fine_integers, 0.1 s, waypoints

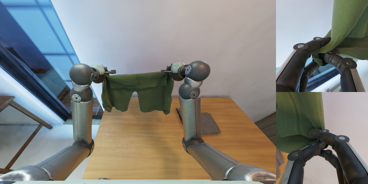R 615 -197 506, 83 8 -55, 54 6 84, 0, tips 0 -1 142, 23 -13 140, 0 12 150, -23 -8 141. L 600 204 504, 84 4 -54, -54 -4 -84, 0, tips 0 3 144, 23 10 141, 0 -14 149, -23 9 142. Base. Head 0 45. Camera 132 -1 818, 71 0 -71, 0 -100 0
61507,-19666,50614,15449,17166,9205,0,0,-115,14220,2303,-1319,13979,0,1230,15043,-2303,-788,14098,60028,20446,50422,-16692,15587,-8606,0,0,336,14356,2303,1016,14135,0,-1366,14946,-2303,879,14174,0,0,0,-4,7864

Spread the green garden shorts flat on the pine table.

63706,-19699,53802,15288,16962,9383,78,0,1789,12877,2303,-1311,13940,0,-1396,13836,-2303,-822,13990,62315,20335,53791,-16464,15401,-8803,0,0,-1905,12846,2303,1227,14009,0,1106,13951,-2303,1220,13969,34,2,0,-3,7943
